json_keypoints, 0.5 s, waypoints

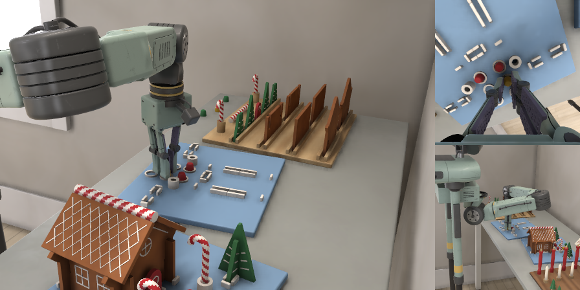R 499 233 39, 0 -1 -100, -43 -90 1, 14. Base. Camera 910 -547 474, -33 85 -40, 93 38 3
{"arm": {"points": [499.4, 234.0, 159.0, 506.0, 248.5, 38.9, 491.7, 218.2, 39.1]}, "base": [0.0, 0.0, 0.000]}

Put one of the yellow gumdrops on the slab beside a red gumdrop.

{"arm": {"points": [499.2, 234.1, 155.8, 508.1, 253.2, 35.7, 489.5, 213.8, 36.0]}, "base": [-0.1, 0.0, 0.000]}
